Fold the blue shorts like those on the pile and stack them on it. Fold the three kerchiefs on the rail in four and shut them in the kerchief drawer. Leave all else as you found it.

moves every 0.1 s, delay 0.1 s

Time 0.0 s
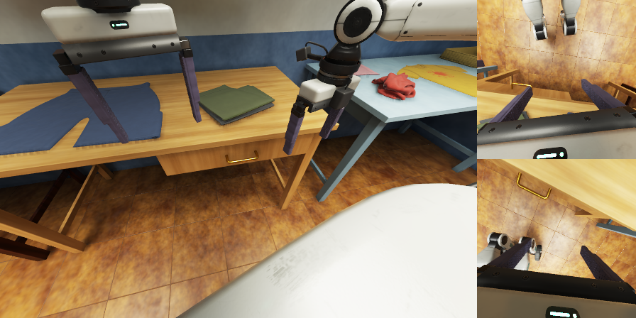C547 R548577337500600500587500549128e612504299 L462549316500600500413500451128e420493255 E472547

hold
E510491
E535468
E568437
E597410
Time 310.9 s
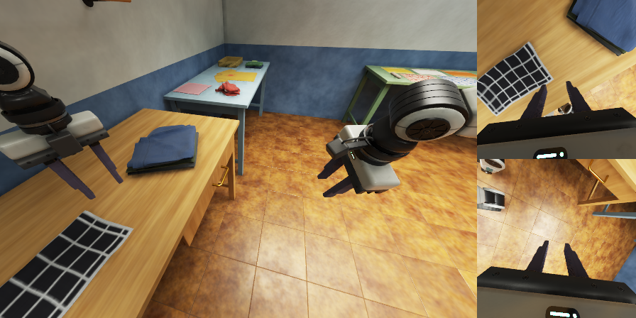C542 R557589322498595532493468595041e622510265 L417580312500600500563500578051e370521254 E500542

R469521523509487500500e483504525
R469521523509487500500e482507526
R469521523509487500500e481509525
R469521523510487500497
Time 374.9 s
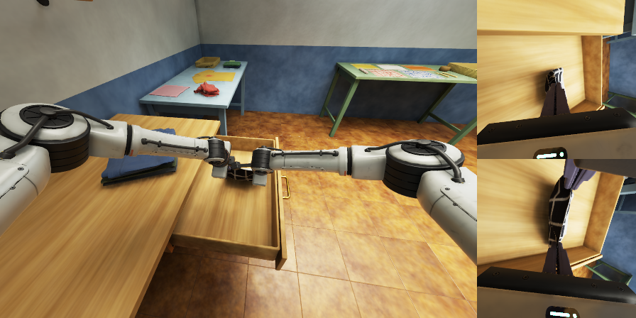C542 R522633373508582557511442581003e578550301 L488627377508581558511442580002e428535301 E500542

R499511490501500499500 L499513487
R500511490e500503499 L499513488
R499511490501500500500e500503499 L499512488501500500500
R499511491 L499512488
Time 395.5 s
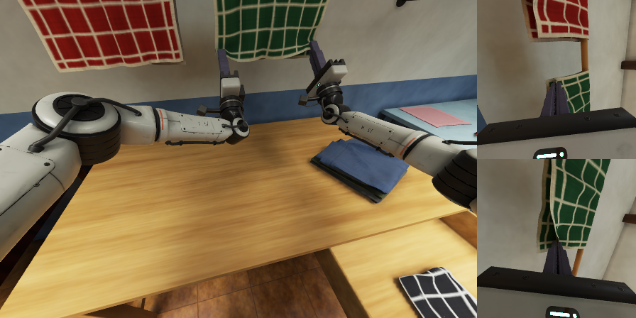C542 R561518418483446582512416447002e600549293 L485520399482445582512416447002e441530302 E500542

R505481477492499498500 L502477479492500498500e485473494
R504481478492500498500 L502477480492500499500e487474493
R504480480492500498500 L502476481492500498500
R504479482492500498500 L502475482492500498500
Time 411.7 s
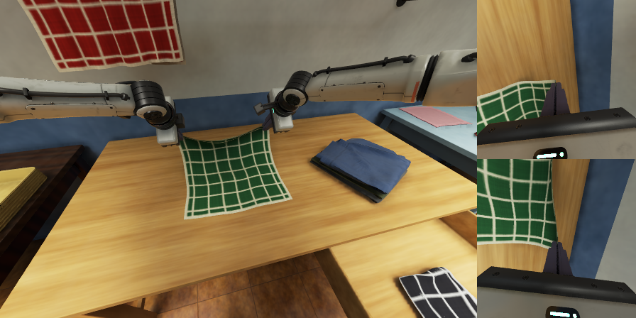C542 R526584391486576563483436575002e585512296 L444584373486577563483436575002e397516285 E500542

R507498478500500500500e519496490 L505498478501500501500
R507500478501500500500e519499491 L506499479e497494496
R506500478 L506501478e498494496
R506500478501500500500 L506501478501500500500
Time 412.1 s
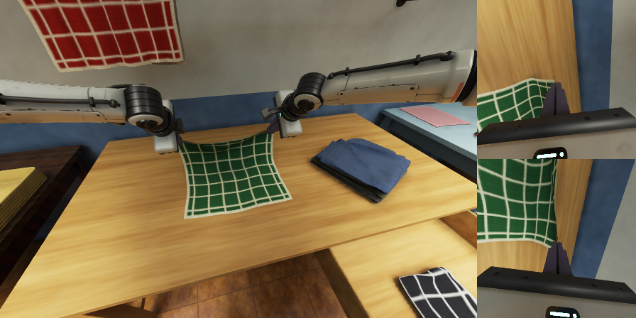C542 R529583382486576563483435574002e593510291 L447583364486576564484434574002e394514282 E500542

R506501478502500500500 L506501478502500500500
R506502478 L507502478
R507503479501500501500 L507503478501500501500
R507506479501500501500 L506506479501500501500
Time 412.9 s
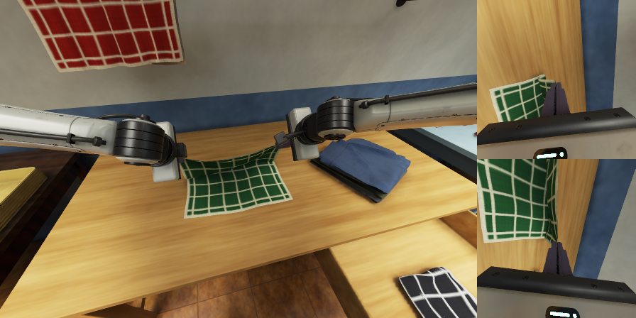C542 R535587363485573567484432571002e606510283 L453587345486573567484432571002e393514281 E500542

R505515482501500500500e514519497 L505515482e507503507
R505515483e513517496 L505515482501500500500e507505507
R504515483 L504515483
R504515484501500500500 L504516484501500500500
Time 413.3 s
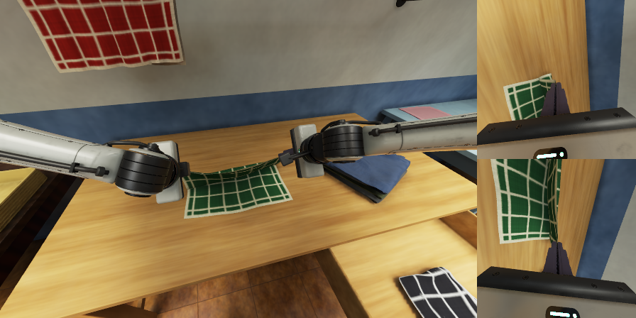C542 R537593355485572568484431570002e611516282 L455593337485572568485430570002e396516284 E500542

R503517484 L503516484
R504518485 L504517484
R503518485501500500500 L503518486
R503518486 L503519487501500501500
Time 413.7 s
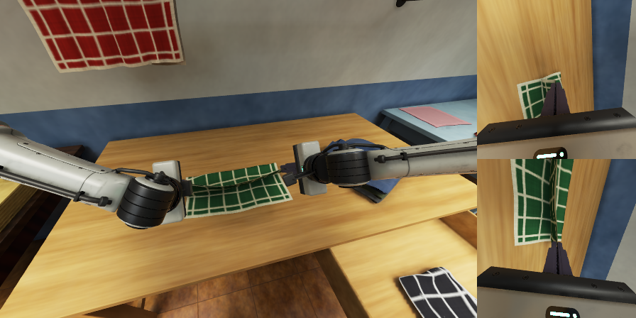C542 R539600348485571568484430570002e614521281 L457600330485571569485430569002e399521288 E500542

R503519487 L503519487
R503520487e507521497 L503519487
R503519488e506522497 L503519488e510512508
R502515491 L502516491
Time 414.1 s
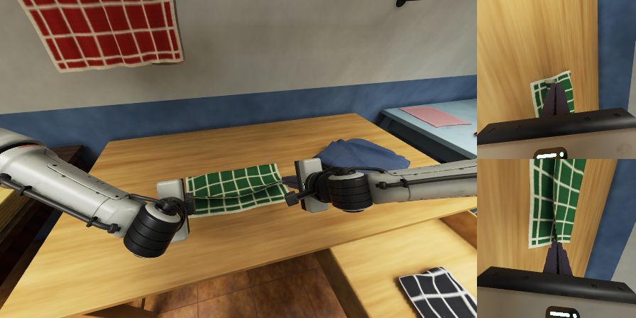C542 R540608342485571569484429569002e617529280 L458609324485570569485429569002e403527292 E500542

R501511494 L501511494
R500507497 L500506497
R500502499 L500502499
hold
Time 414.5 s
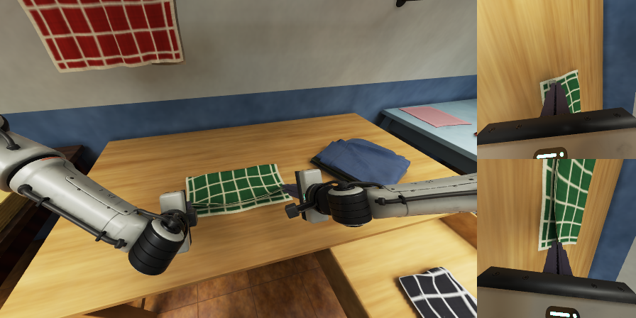C542 R541614339485571569484429569002e618533280 L459614321484570569485429569002e406531294 E500542

hold
hold
R500496504 L500496504
R499491508 L499491507
R497487512 L498486511500499499500
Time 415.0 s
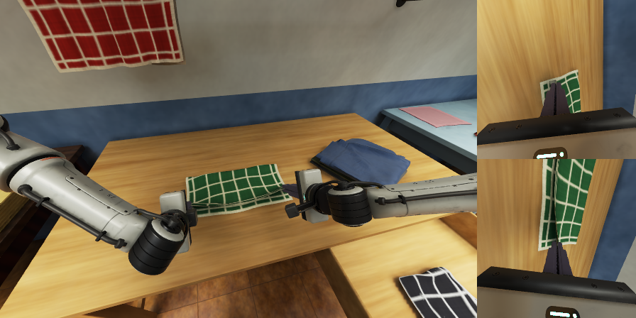C542 R541613340485571569484429569002e618533279 L459613322485571569485429569002e405530293 E500542

R496484515 L497484515
R497482517 L497483517
R497483517501500501500 L497483517
R497484517 L497483517
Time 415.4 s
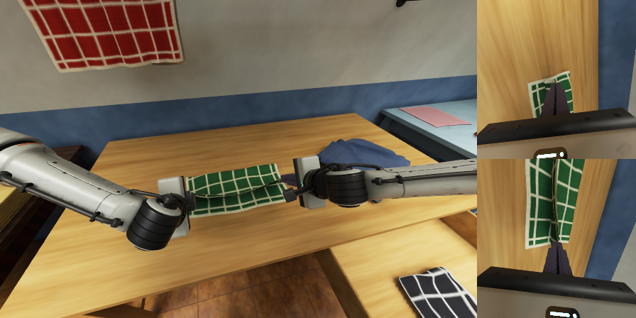C542 R539607346485571569484430569002e616529280 L457607328485571569484429569002e401525290 E500542

R496484518500500500500e493486504 L497484517e493486493
R496484518 L496484518
R496484518499500500500 L496484518500500500500
R496485519 L496486519
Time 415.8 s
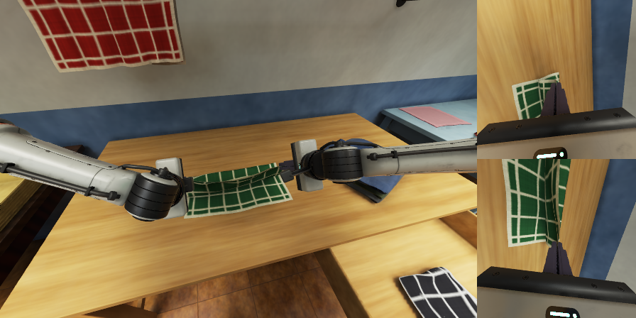C542 R538599354484571569484429569002e613523282 L456599335485571569484429569002e398520287 E500542

R496487520 L495487520499500499500
R496489521500500500500 L495489521
R496491522499500500500 L495491522499500500500
R495493522499500500500 L496493522
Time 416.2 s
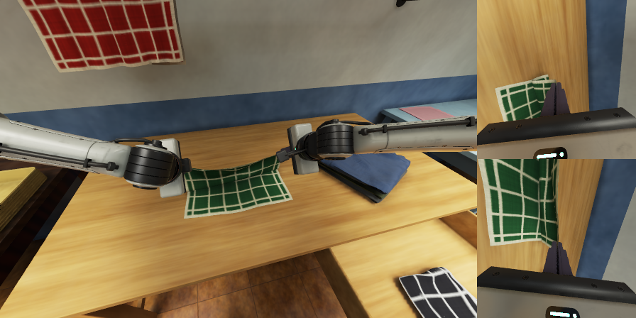C542 R536594362484572568484430570002e610520284 L454594344485572568483431570002e396517284 E500542

R495494522499500499500 L495494522499500500500
R496495523499500499500e485494509 L495495523e500495499
R495496522499500500500 L495496522499500499500
R496498518 L497498518
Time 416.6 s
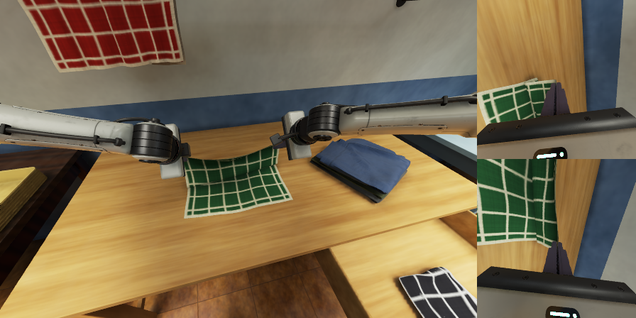C542 R533591372485573566484432572002e603518288 L451591354485573566483432571002e396516284 E500542

R497499513500500500500 L498499513
L498500507500500500500
R500499502 L499500502
hold
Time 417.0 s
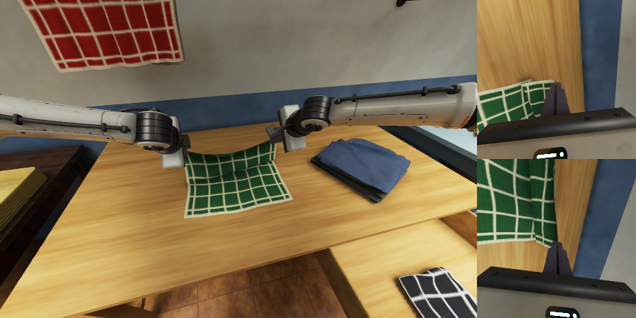C542 R532590378485574566484433572002e600518291 L450590360486574566483433572002e396516284 E500542

hold
hold
hold
hold
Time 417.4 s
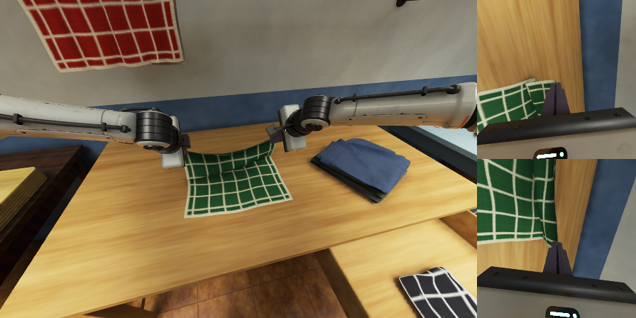C542 R532590378485574566484433572002e600518291 L450590360486574566483433572002e396516284 E500542

hold
hold
hold
hold
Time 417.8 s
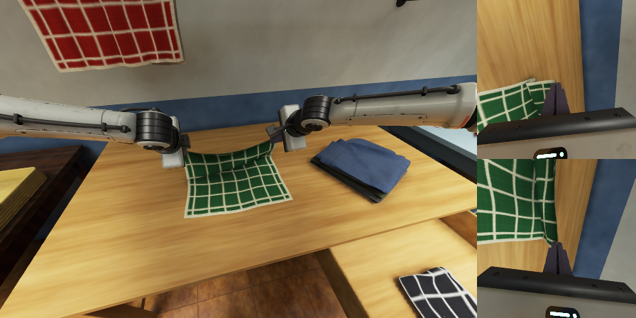C542 R532590378485574566484433572002e600518291 L450591360486574566483433572002e396516284 E500542

hold
hold
hold
R501501496 L501501496
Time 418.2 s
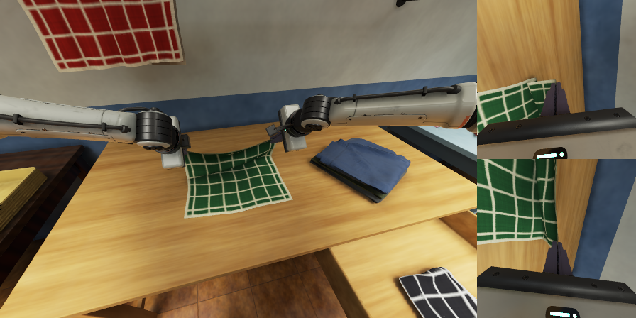C542 R532590378485574566484433572002e600518291 L450591360486574566483433572002e396516284 E500542

R502503491 L502502491
R503504485 L503503486501500501500
R504506482501500500500 L504505482
R504507481 L505507481501500501500
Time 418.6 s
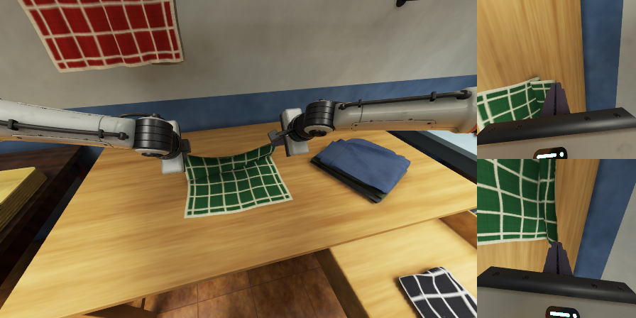C542 R533591374485574566484432572002e602518289 L451592355485573566484432572002e396516284 E500542

R504508481501500500500 L504508481
R504508481e509502494 L504508481501500500500
R503509481501500501500e509503494 L504508482
R503509482 L504509482501500501500
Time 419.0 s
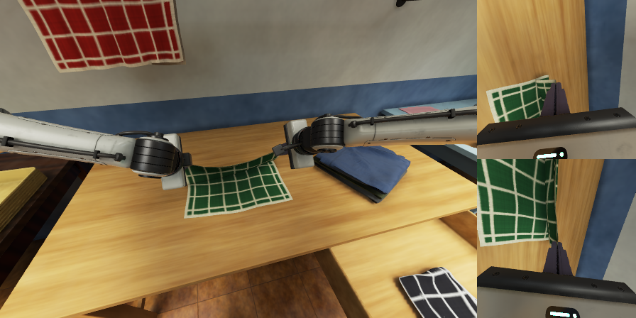C542 R535595365485572567484431571002e607520286 L453595347485572567484431571002e396518285 E500542

R504511483 L504511482
R504512483 L504511483
R503512483501500500500 L503512484501500500500e503503504
R503513484 L503513484
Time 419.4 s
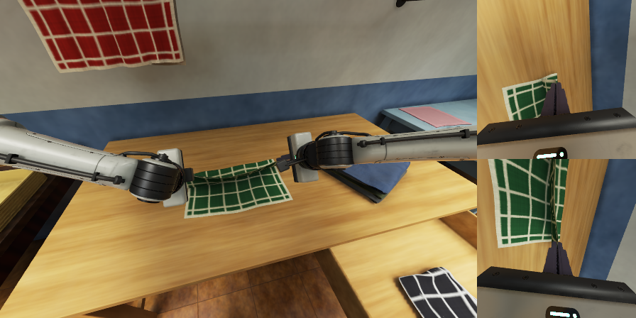C542 R537600357484572568484430570002e611523284 L455600339484572568484430570002e397520286 E500542

R504513484 L504513484
R504513484 L504513484
R503513484501500500500 L503513484
R503514484 L503514484
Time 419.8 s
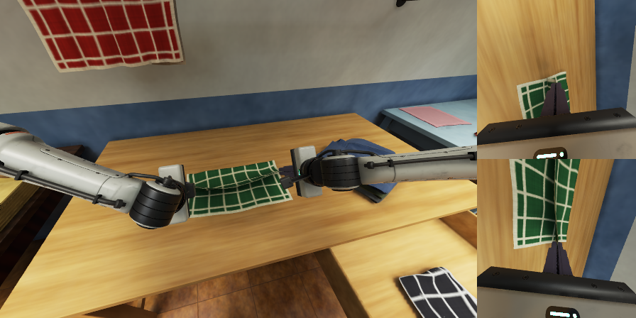C542 R538605350484571568485430569002e614527282 L457605332484571568484430570002e400523289 E500542

R504514485 L503514484
R503515485e503507498 L503514485
R502515486 L503514486
R502511489 L502512488
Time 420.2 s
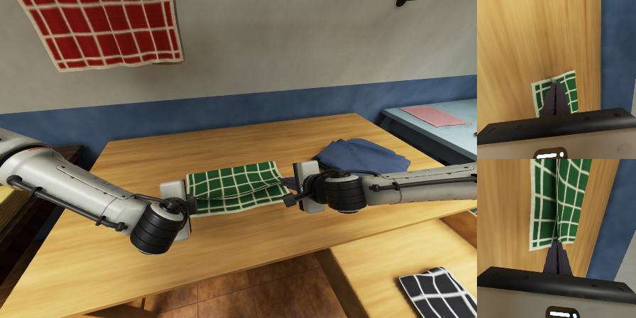C542 R540612344484571569485429569002e616531281 L458611325484571568484430569002e403528292 E500542

R502508492 L502508492
R501505495 L501505496
hold
L500500500
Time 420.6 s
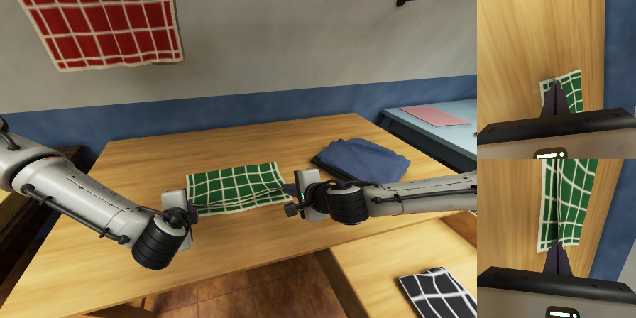C542 R540615341484571569485429569002e617533280 L459614322484571568484430570002e405531293 E500542

hold
L500499500501500500500
L500500500
R501502499 L500503498
R501505497 L501505496
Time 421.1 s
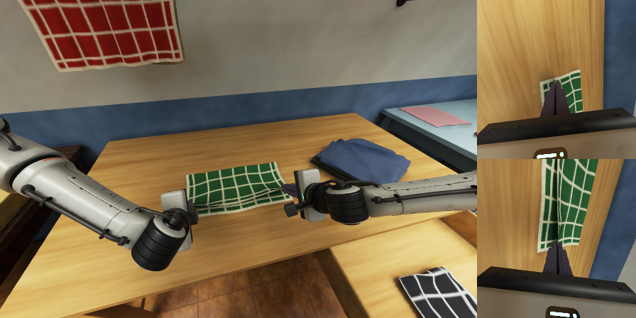C542 R540615341484571569484429569002e617533280 L459615322484571569484429569002e405531293 E500542

R501506495 L502506496501501500500
R501506496 L501506496e506502503
R501504498 L500504497e505500502
L500502499e501502500
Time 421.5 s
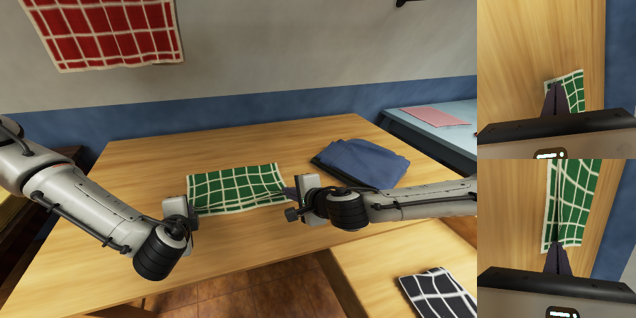C542 R541618339484571569484429569002e617536280 L459618320485570570485429568002e407534294 E500542

Le500500500
hold
R500499500
hold
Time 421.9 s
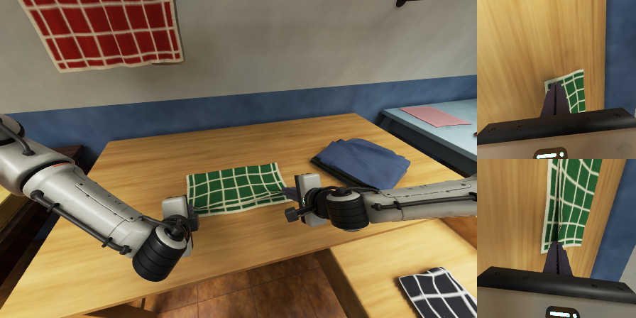C542 R541617339484571569484429569002e617535280 L459617320485570570485429569002e407533295 E500542

R500500500500500500510 L500500500500500500510
R500499499500500500507 L500499500500500500507
R500498499500500500512 L500498500500499500512
R500497500 L500497500
R500497500501500500508 L500497500500500500512
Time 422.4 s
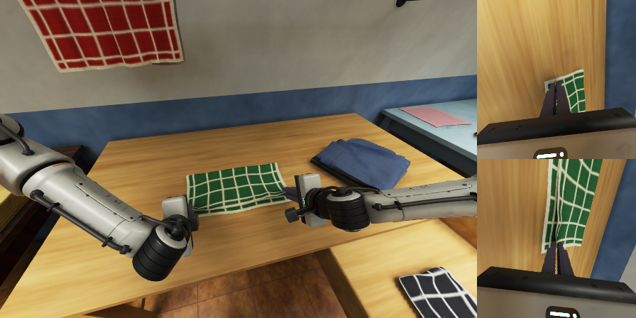C542 R541617339484571569484430569012e618535280 L459617320485570569484429569008e407533295 E500542

R500498500 L500497500
R500498499
L500499500
hold
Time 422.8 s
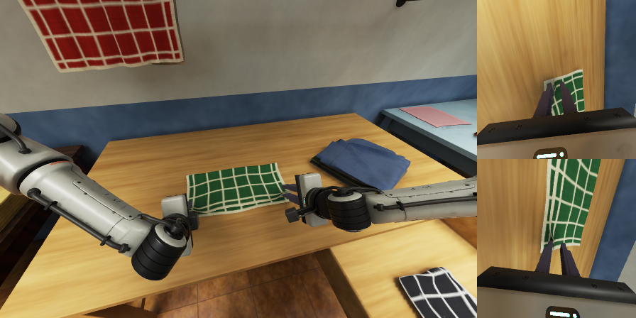C542 R541616338484570569484429569020e618535279 L459616320485570569484429569020e407533294 E500542

hold
hold
R501497495498500499500 L502497495497499500500
R502494490495500499500 L503494489495499499500
R503488487491500498500 L503487486492500498500
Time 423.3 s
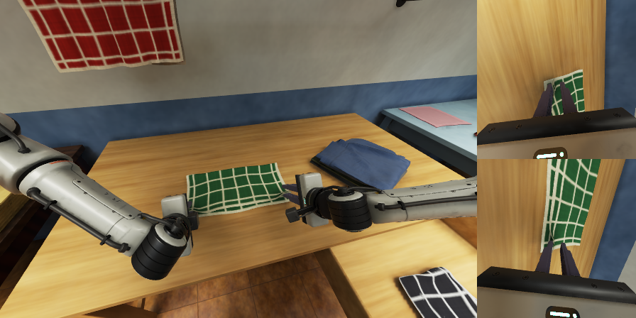C542 R541615338485571568484430569020e618534279 L460615319484572568484430570020e407532294 E500542

R503482486488501497500 L502482486488500498500
R503477488486501497500 L502478488486500498500
R502477491485501497503e495468497 L502477491485501497503
R501480494486504499500e490473501 L502479494487504498500
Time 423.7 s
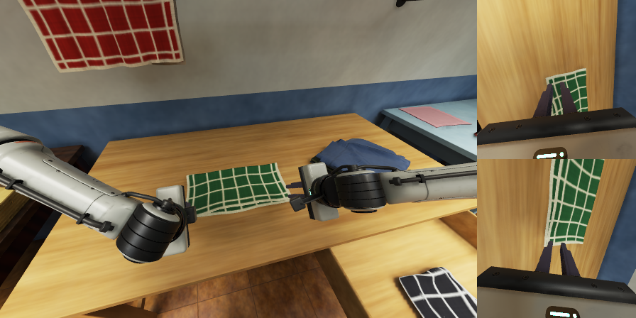C542 R543608332488582556482443580020e618524277 L461608314486582556482443580020e402524290 E500542

R499483495489508500506 L502483497489509499506
R499486496491512501500 L502486500492513500500
R500489497493515501503 L501488502493515501503
R500489497493515501500 L501489505494515502500
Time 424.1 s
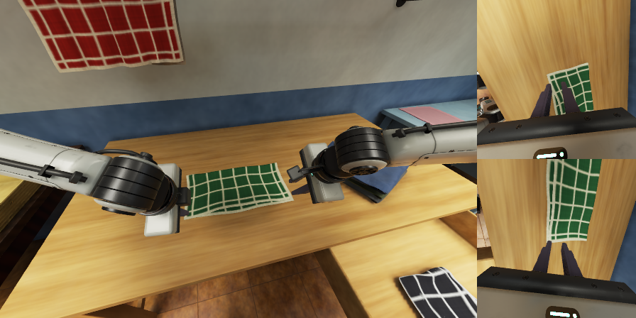C542 R543600330494591542491458590026e614515278 L462600312494591542492458590026e393518283 E500542

R500489497493515501503 L501489506494515502504
R500490498494515501500 L500490508494516501500
R499491498494515501504 L500491510493516501503
R498492497494515501500 L499492512494516502500
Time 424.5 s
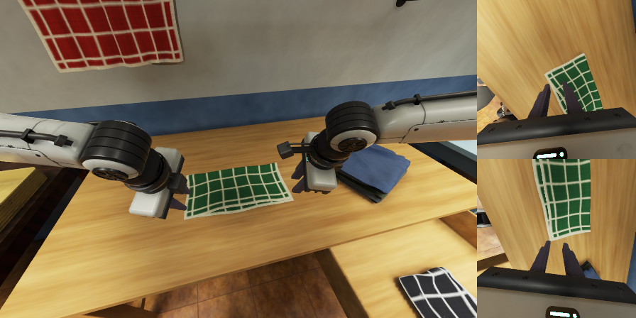C542 R543595329501594533513467593032e610512281 L462595314501594533514467593033e389517278 E500542

R498492498494515501503e488492506 L499493513494516502504
R498494498493515501500e489491505 L499494515494516501500
R498495498493515501503 L499495517494516501503
R498496498494515502500 L498496519494516502500
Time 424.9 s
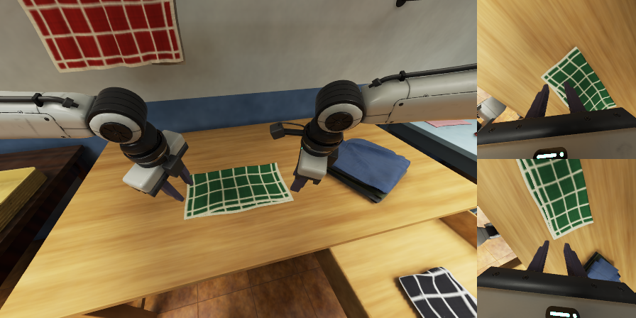C542 R542592328506597523535476591039e605508283 L462592320506597523537476590040e388517278 E500542

R497497498494515502500 L498497520494515502500e509500508
R498499498495512501500 L498498517495512501500e508499507
R498500499497508500500 L498499513497509501500
R499500499498504500500 L499500507499505500500
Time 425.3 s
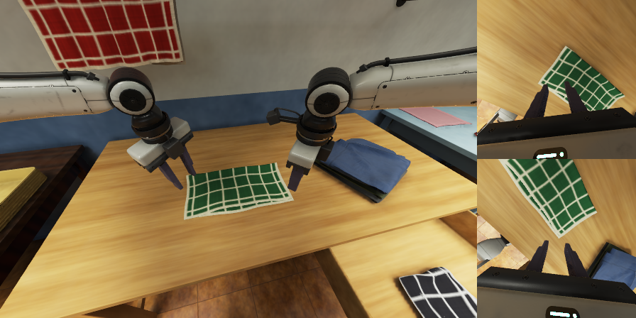C542 R541590327508599513554485583042e601508285 L461590328508599512556485582043e391518281 E500542

R500500500499501500503
R500500500500500500500
hold
hold
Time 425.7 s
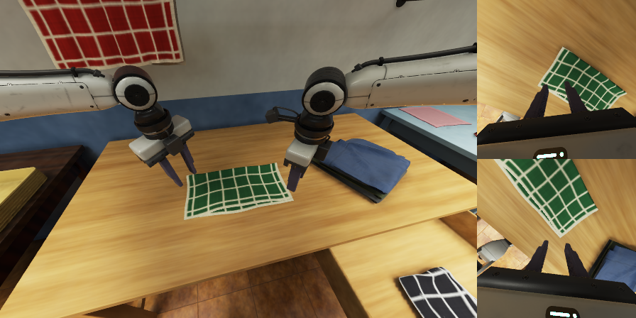C542 R541591327508599511557486581045e600508286 L460591330509599511559486579043e392518282 E500542

hold
R494501500500502501500 L503501505500502501503
R488502499500505502500 L508502512499505502500
R481504499500508503500 L513504518498508502500
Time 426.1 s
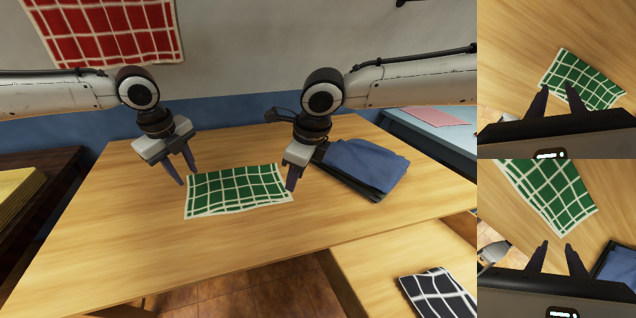C542 R539591326508599510559487580045e600508287 L461591332508599510561487578043e393518283 E500542

R477506499501511503503 L517505521499510502503
R474507499501512504500 L518506523499511502500
R474508499501512504504 L518507523499512502500
R475510499500512504500e483500508 L518509522499512502500
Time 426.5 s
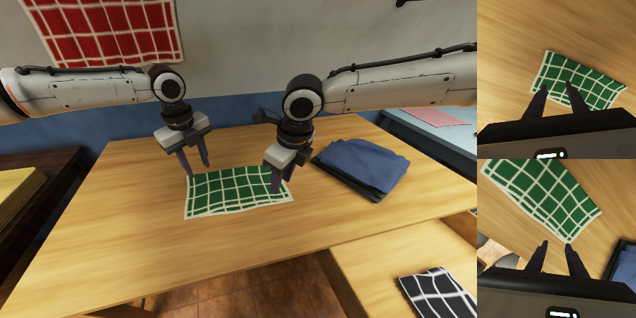C542 R529594326505599510572490569045e594509290 L469593341506600506573491568048e403520290 E500542

R475510499500512505506 L518510522499512502503
R476511499501513505500 L519512521499512503500e535507514
R477513499501513505500 L520513520499513503500e536507512
R477514499501513505500 L520514518499514503500
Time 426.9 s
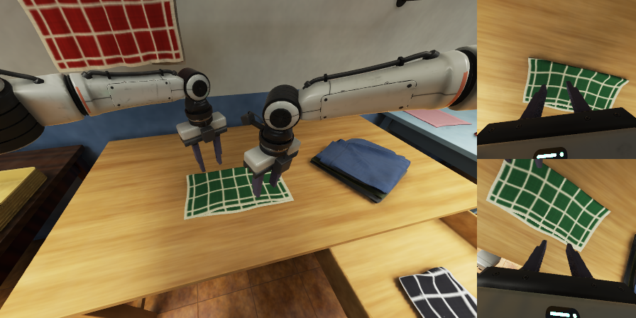C542 R518598325500599510585494553051e587509294 L477598350503600502585496553051e418523297 E500542

R477514500501514505503 L519515517499513502503
R479516500501513504500 L520515515499512502500
R480516500501511503500 L521516514500511502500
R481517500502510502500 L522518513501510501500
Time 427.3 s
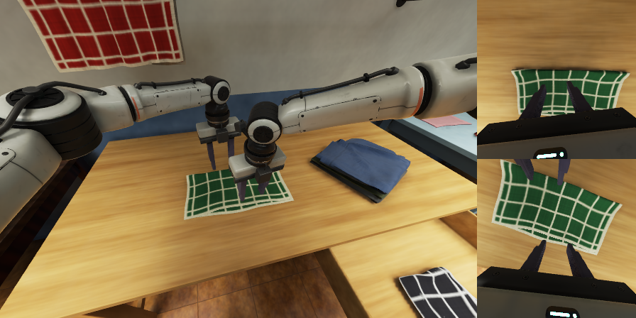C542 R508605325496599512594499535054e580512297 L485604357500600499594501535054e434529301 E500542

R484519501502508501500 L520521512501509500500
R489523501502507501500e485507505 L514524509501507499500
R494525501502506501500e488507504 L508527505501505500500
R497521501 L502523502501503500500
